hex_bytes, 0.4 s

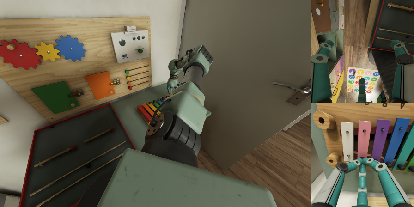R 136 516 708, -1 100 1, -99 -1 -16, 0, tips 0 -6 147, 6 5 148, -8 5 147. L -565 301 -50, 0 100 0, 27 0 96, 142, tips 0 82 147, 71 -41 147, -71 -41 147. Base. Head -75 41. Camera 591, 0 66 75, 100 0 0

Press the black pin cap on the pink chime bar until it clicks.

80780478D800800800FFF8008008008008008008008008008017F38027F9803800000800800800800800800800800800800800800800800
